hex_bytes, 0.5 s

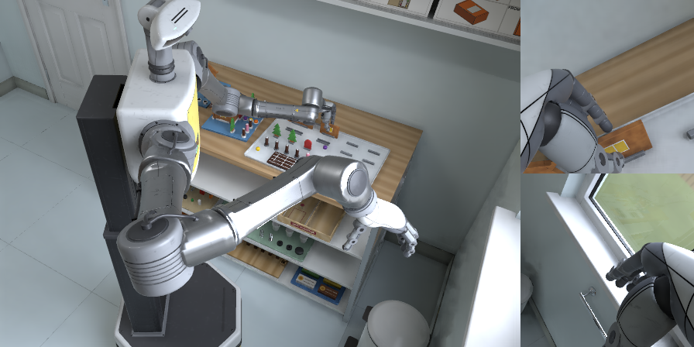R 274 769 604, 0 100 0, 100 0 3, 104, tips 9 -10 133, 25 112 135, 7 113 135, -11 113 131. L 349 1209 1581, 21 98 -6, -46 5 -89, 15, tips 15 -29 134, 17 -73 136, 6 -47 80, -11 -44 71. Base. Camera 1265, 3 69 72, 100 -4 0

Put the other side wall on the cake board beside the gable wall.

800800800800800800000800800800800800800800800800800800800800800800800800800ED78107C68008028487F4800800800800800800800800800
